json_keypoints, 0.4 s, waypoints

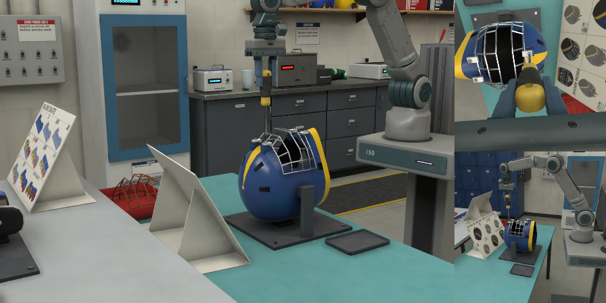R 602 -136 1202, 0 0 -100, 99 -17 0, 31. Base. Camera 1641 933 1331, -63 -75 -22, -77 64 -1
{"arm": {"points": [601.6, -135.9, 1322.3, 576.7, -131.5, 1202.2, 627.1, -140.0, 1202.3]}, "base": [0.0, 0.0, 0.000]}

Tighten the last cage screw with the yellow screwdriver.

{"arm": {"points": [601.5, -137.2, 1312.9, 583.2, -127.6, 1192.8, 620.3, -146.6, 1192.9]}}
